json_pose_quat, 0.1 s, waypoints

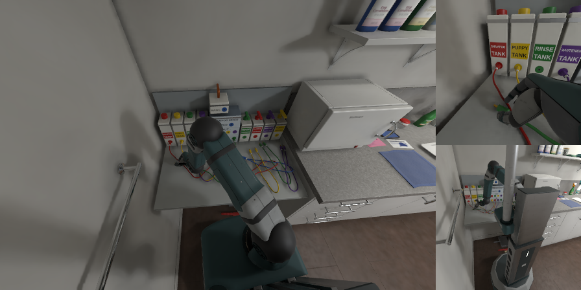R 577 318 878, 15 63 -76, 98 -20 3, 12, tips 15 28 124, 15 66 125, 7 43 74. Base. Head -10 49. Camera 17 160 1661, 64 -11 -76, -17 -99 0
{"arm": {"position": [0.577, 0.318, 0.878], "rotation": [0.205, -0.723, -0.599, -0.275], "gripper": 0.012, "thumb": [0.015, 0.028, 0.124], "index": [0.015, 0.066, 0.125], "middle": [0.007, 0.043, 0.074]}, "base": [0.000, 0.000, 0.000], "head": [-0.169, 0.861]}

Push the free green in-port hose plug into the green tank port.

{"arm": {"position": [0.575, 0.319, 0.872], "rotation": [0.204, -0.724, -0.599, -0.276], "gripper": 0.013, "thumb": [0.014, 0.027, 0.124], "index": [0.015, 0.067, 0.125]}, "base": [0.000, 0.000, -0.001], "head": [-0.171, 0.861]}
